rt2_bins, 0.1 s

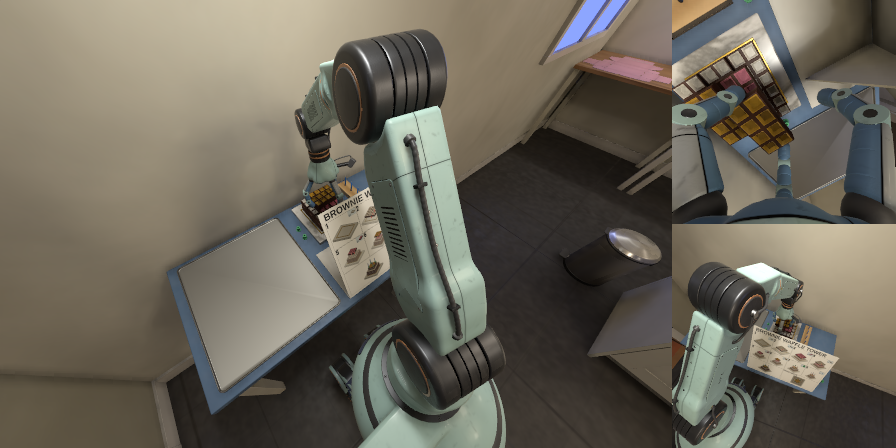R 452 -117 155, -23 -1 -97, -55 83 13, 92, tips 0 -57 147, 43 25 147, -48 28 146. Base. Camera 32 165 700, 48 -36 -80, -60 -80 0

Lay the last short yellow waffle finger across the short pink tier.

0 128 124 126 127 130 125 97 128 128 128 128 128 128 128 128 128 128 128 128
